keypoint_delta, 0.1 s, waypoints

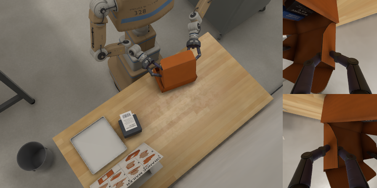R 164 1471 679, 73 15 -67, 65 14 75, 0, tips 0 -6 144, 0 7 147. L 375 1444 770, -5 19 -98, 99 -13 -7, 0, tips 0 6 144, 0 -7 147. Base. Camera 1613, 2 94 35, 100 -3 0

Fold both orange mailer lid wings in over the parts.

R499509506502496501502496501t500518490i500470481 L493509505504492499495494500t500482491i500530481 B500500500
